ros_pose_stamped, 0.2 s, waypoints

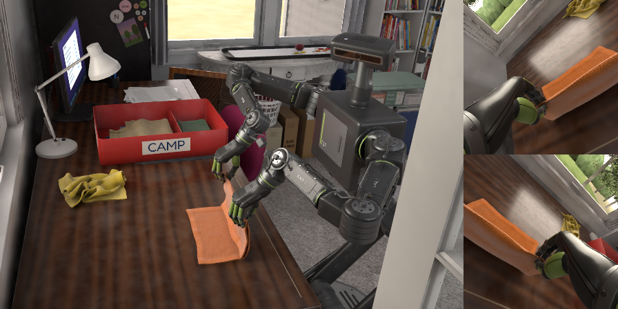R 422 -99 134, -1 -1 -100, 100 -1 -1, 2, tips 16 42 122, 21 59 125, 4 58 124, -13 55 122, -28 56 109. L 437 142 133, -1 -1 -100, -100 9 1, 4, tips 17 -41 122, 20 -60 125, 4 -60 124, -13 -56 122, -28 -58 110. Base. Camera 849 1267 956, -27 -85 -45, -96 28 5
right_pose: {position: {x: 0.4223, y: -0.0991, z: 0.1336}, orientation: {x: -0.712, y: -0.703, z: 0.007, w: 0.003}}
right_gripper: {position: 0.0020}
right_thumb: {thumb_x: 0.0163, thumb_y: 0.0416, thumb_z: 0.1219}
right_index: {index_x: 0.0208, index_y: 0.0589, index_z: 0.1250}
right_middle: {middle_x: 0.0038, middle_y: 0.0584, middle_z: 0.1243}
right_ring: {ring_x: -0.0126, ring_y: 0.0545, ring_z: 0.1216}
right_little: {little_x: -0.0278, little_y: 0.0565, little_z: 0.1090}
left_pose: {position: {x: 0.4373, y: 0.1424, z: 0.1326}, orientation: {x: 0.673, y: -0.740, z: -0.003, w: 0.007}}
left_gripper: {position: 0.0037}
left_thumb: {thumb_x: 0.0168, thumb_y: -0.0412, thumb_z: 0.1218}
left_index: {index_x: 0.0205, index_y: -0.0597, index_z: 0.1248}
left_middle: {middle_x: 0.0040, middle_y: -0.0603, middle_z: 0.1244}
left_ring: {ring_x: -0.0126, ring_y: -0.0562, ring_z: 0.1216}
left_little: {little_x: -0.0280, little_y: -0.0584, little_z: 0.1096}
base: {forward: 0.0000, left: 0.0000, turn_left: 0.000}

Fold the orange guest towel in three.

right_pose: {position: {x: 0.4402, y: -0.0990, z: 0.1195}, orientation: {x: -0.708, y: -0.706, z: 0.015, w: 0.014}}
right_gripper: {position: 0.0000}
right_thumb: {thumb_x: 0.0170, thumb_y: 0.0498, thumb_z: 0.1188}
right_index: {index_x: 0.0207, index_y: 0.0530, index_z: 0.1225}
right_middle: {middle_x: 0.0039, middle_y: 0.0562, middle_z: 0.1234}
right_little: {little_x: -0.0277, little_y: 0.0564, little_z: 0.1090}
left_pose: {position: {x: 0.4561, y: 0.1426, z: 0.1185}, orientation: {x: 0.673, y: -0.739, z: -0.014, w: 0.016}}
left_gripper: {position: 0.0000}
left_thumb: {thumb_x: 0.0167, thumb_y: -0.0482, thumb_z: 0.1187}
left_index: {index_x: 0.0202, index_y: -0.0532, index_z: 0.1227}
left_middle: {middle_x: 0.0046, middle_y: -0.0585, middle_z: 0.1233}
left_ring: {ring_x: -0.0126, ring_y: -0.0561, ring_z: 0.1217}
base: {forward: -0.0001, left: 0.0000, turn_left: 0.000}
